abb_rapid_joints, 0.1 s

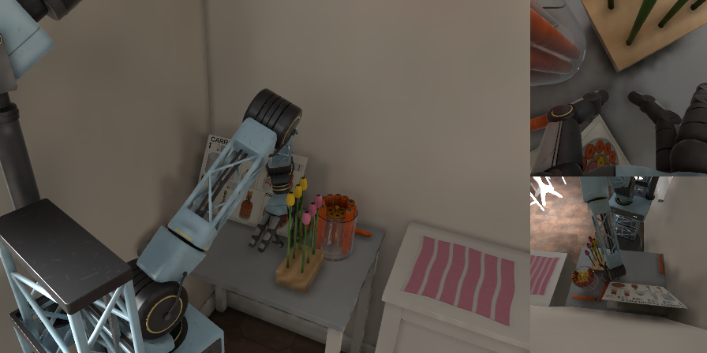R joints 3 49 28 96 -41 61 -119, 702 127 778, -12 -30 -95, -97 25 4, 33, tips 0 -29 176, 30 124 157, 0 27 178, -30 125 157. Torso joints 414. Base. Camera -317 -678 1806, 64 57 -51, 68 -74 2
MoveAbsJ [2.5,49.2,28.3,95.9,-41.3,60.5,-118.5], vmax, fine, tool0;
g_MoveTo 32.9;
Set_thumb [0.0,-29.2,175.9];
Set_index [30.3,124.5,157.2];
Set_middle [0.0,27.0,178.4];
Set_ring [-30.3,124.6,156.9];
Set_torso [413.6];
Set_base [0.0,0.0,0.0];

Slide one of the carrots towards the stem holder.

MoveAbsJ [3.1,47.9,28.9,95.9,-40.4,61.7,-119.5], vmax, fine, tool0;
g_MoveTo 33.4;
Set_thumb [0.0,-30.0,176.1];
Set_index [30.3,124.3,157.5];
Set_middle [0.0,27.7,178.2];
Set_ring [-30.3,124.8,156.7];
Set_base [-0.1,0.0,0.0];
